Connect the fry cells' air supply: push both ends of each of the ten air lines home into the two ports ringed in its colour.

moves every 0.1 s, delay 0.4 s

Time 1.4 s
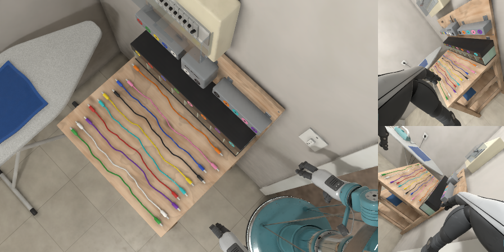C576 R591776274500600500435500576096t515488623i521606624m504606625e674738285 L528782232500600500565500424096t515512623i521394624m504394625e573729147

hold
Lm500502500
Li498500500m500519499
Li496500500m500544485
Li495500500m501555462
Lm502541456
Li498500500m502518469
Lm501504487
Lm500501494
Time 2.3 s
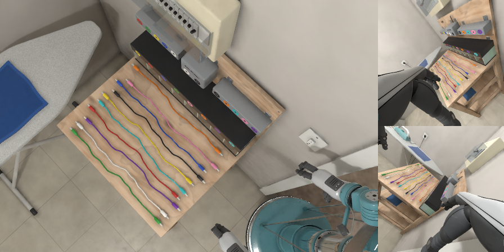C576 R591776274500600500435500576096t515488623i521606624m504606625e674738285 L528782232500600500565500424086t515512623i518395624m504428617e573729147

Lm500500495
Rm500498500
Ri498500500m500481499
Ri496500500m500456485
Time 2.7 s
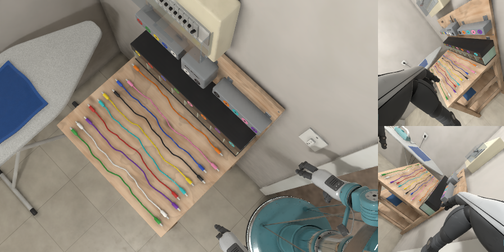C576 R591776274500600500435500576096t515488623i521606624m504606625e674738285 L528782232500600500565500424072t515512623i516395624m506456579e573729147

Ri495500500m501445462
Rm502459456
Ri498500500m502482469
Rm501496487
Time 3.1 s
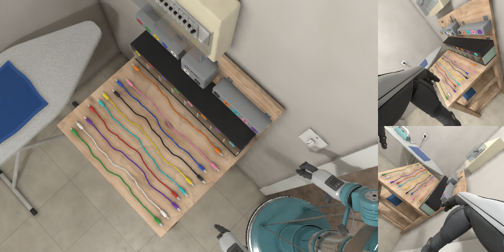C576 R591776274500600500435500576096t515488623i520606624m504594625e674738285 L528782232500600500565500424072t515512623i516395624m506456574e573729147

Rm500499494
Rm500500495
B500502499
B500506496
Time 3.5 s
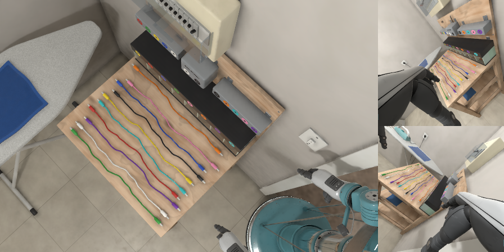C576 R591776274500600500435500576071t515488623i516605624m506544579e674738285 L528782232500600500565500424072t515512623i516395624m506456574e573729147

B499511492
B499517488
B499523485
B499529481
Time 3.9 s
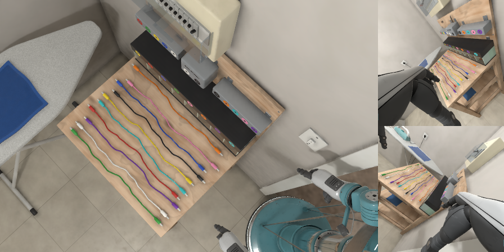C576 R591776273500600500435500576072t515488623i516605624m506544574e674738285 L528782232500600500565500424072t515512623i516395624m506456574e572729146

B499534477
B499538474
B498543471
B498548468
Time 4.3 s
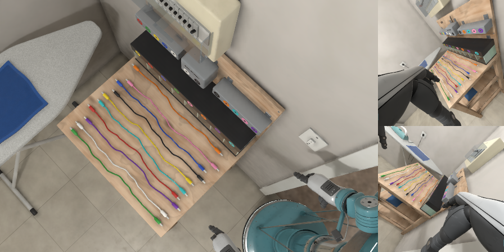C576 R586776269500600500438500579072t515488623i516605624m506544574e669738276 L522782230500600500562500421072t515512623i516395624m506456574e561729143

B499552465
B499556462
B499559459
B499562457
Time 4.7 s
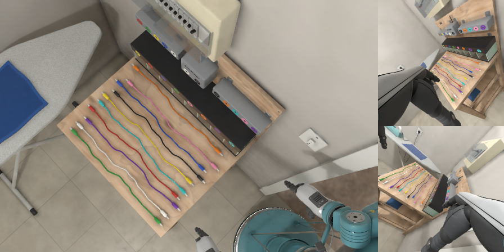C576 R578776262500600500445500583072t515488623i516605624m506544574e663738265 L511782228500600500555500417072t515512623i516395624m506456574e547729139

B499565456
B499568454
B499570453
B499571452
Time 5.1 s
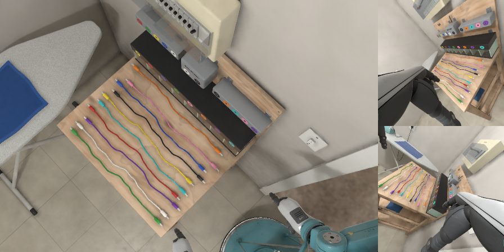C576 R563776251500600500456500590072t515488623i516605624m506544574e646738241 L491782227500600500544500410072t515512623i516395624m506456574e512729133

B499572451
B499573450
B499574450
B499573451
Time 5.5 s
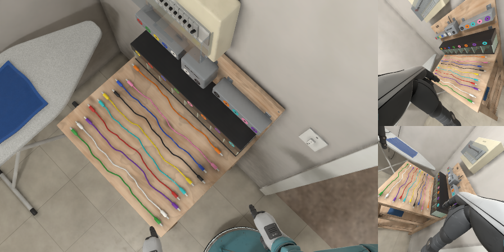C576 R547776243500600500468500595072t515488623i516605624m506544574e631738225 L473782228500600500532500405072t515512623i516395624m506456574e486729132

B499572451
B499571452
B499569453
B499567454
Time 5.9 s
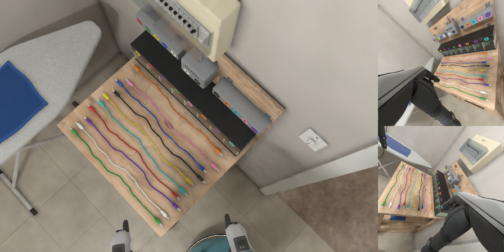C576 R524776235500600500485500599072t515488623i516605624m506544574e600738201 L449782233500600500515500401072t515512623i516395624m506456574e441729137

B499565456
B499562458
B499559460
B498555462
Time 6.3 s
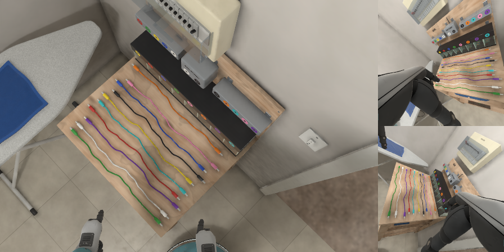C576 R506776232500600500497500600072t515488623i516605624m506544574e581738190 L431782239500600500503500400072t515512623i516395624m506456574e415729144

B498551465
B499547468
B499543471
B499538474
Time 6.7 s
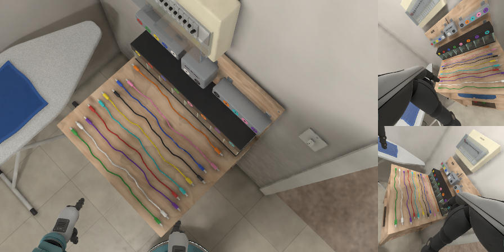C576 R488776231500600500510500599072t515488623i516605624m506544574e556738180 L415782248500600500490500401072t515512623i516395624m506456574e386729156

B498533478
B499527482
B499522485
B499516489
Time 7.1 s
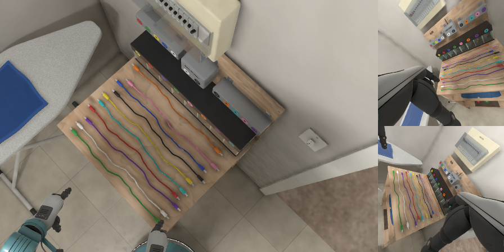C576 R473776232500600500521500598072t515488623i516605624m506544574e533738173 L402782257500600500479500402072t515512623i516395624m506456574e361729170

B499511493
B500505496
B501504497
B501508495
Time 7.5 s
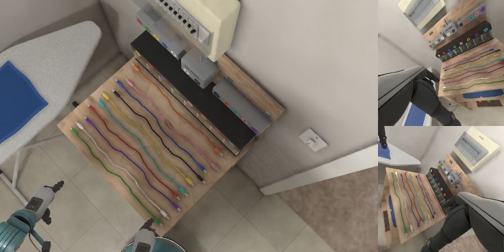C576 R467776233500600500525500597072t515488623i516605624m506544574e524738172 L397782261500600500475500403072t515512623i516395624m506456574e352729176

B503516491
B504525486
B506533482
B507540478
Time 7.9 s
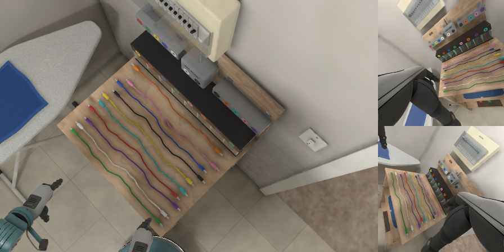C576 R466776234500600500527500596072t515488623i516605624m506544574e521738172 L396782263500600500473500404072t515512623i516395624m506456574e349729179

B509546474
B510552470
B511556467
B512560465
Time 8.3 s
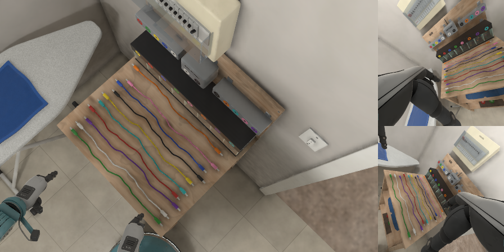C576 R458776238500600500531500595072t515488623i516605624m506544574e513738173 L390782270500600500469500405072t515512623i516395624m506456574e342729186

B513564464
B514567462
B514568461
B514568461
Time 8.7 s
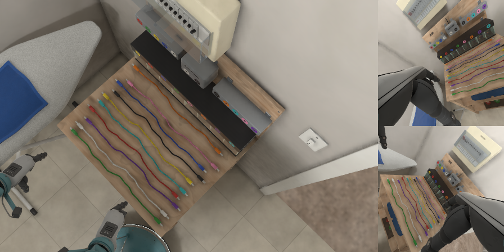C576 R444776247500600500539500592072t515488623i516605624m506544574e493738177 L379782285500600500461500408072t515512623i516395624m506456574e324729206

B514568461
B514567461
B513565462
B512562465
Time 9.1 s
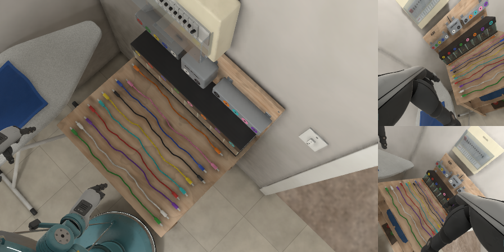C576 R427776261500600500550500587072t515488623i516605624m506544574e468738186 L367782307500600500450500413072t515512623i516395624m506456574e303729234

B511558467
B511553469
B510548472
B508542476
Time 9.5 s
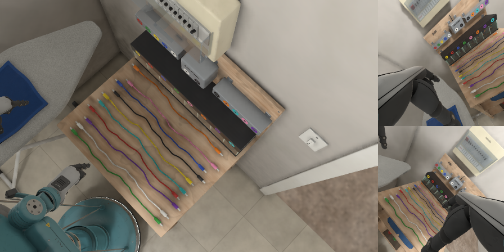C576 R410776279500600500561500579072t515488623i516605624m506544574e439738200 L356782332500600500439500421072t515512623i516395624m506456574e282729272

B506535480
B505528484
B504520488
B502512493
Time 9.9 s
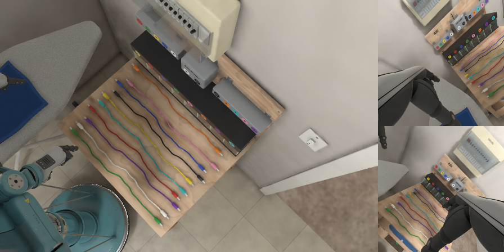C576 R401776291500600500567500574072t515488623i516605624m506544574e426738209 L352782348500600500433500426072t515512623i516395624m506456574e274729291

B500505497
hold
hold
hold
